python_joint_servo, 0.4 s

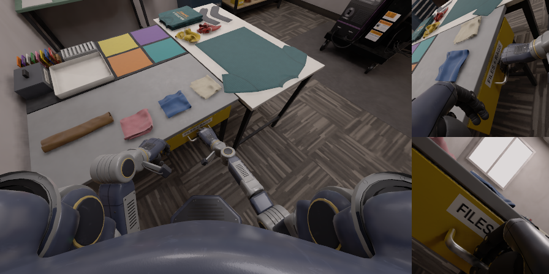R joints 12 4 -37 68 97 -10 -98, 508 35 661, 47 32 -82, 66 48 57, 0, tips 15 40 124, 22 54 125, 4 54 125, -13 57 122, -28 55 109. L joints 16 -21 -15 144 5 -88 -15, 304 167 850, 0 0 -100, -98 22 0, 25, tips 15 -27 124, 24 -66 125, 7 -67 125, -10 -40 66, -22 -40 59. Torso joints 526. Base. Head 0 60. Camera 99 1 1370, 50 0 -87, 0 -100 0
right.servo_j([0.206, 0.062, -0.654, 1.189, 1.684, -0.173, -1.715])
right.gripper.move(0.000)
right.move_thumb(0.015, 0.040, 0.124)
right.move_index(0.022, 0.054, 0.125)
right.move_middle(0.004, 0.054, 0.125)
right.move_ring(-0.013, 0.057, 0.122)
right.move_little(-0.028, 0.055, 0.109)
left.servo_j([0.281, -0.364, -0.255, 2.520, 0.087, -1.540, -0.269])
left.gripper.move(0.025)
left.move_thumb(0.015, -0.027, 0.124)
left.move_index(0.024, -0.066, 0.125)
left.move_middle(0.007, -0.067, 0.125)
left.move_ring(-0.010, -0.040, 0.066)
left.move_little(-0.022, -0.040, 0.059)
torso.move(0.526)
base.move(0.000, 0.000, 0.000)
head.move(0.002, 1.048)

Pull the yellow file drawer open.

right.servo_j([0.234, 0.015, -0.634, 1.227, 1.638, -0.207, -1.701])
right.move_thumb(0.019, 0.069, 0.110)
right.move_index(0.020, 0.041, 0.119)
right.move_middle(0.005, 0.048, 0.122)
right.move_ring(-0.012, 0.052, 0.120)
right.move_little(-0.027, 0.054, 0.109)
left.servo_j([0.280, -0.366, -0.255, 2.520, 0.087, -1.538, -0.269])
left.move_thumb(0.015, -0.026, 0.124)
left.move_little(-0.021, -0.040, 0.059)
head.move(0.004, 1.047)
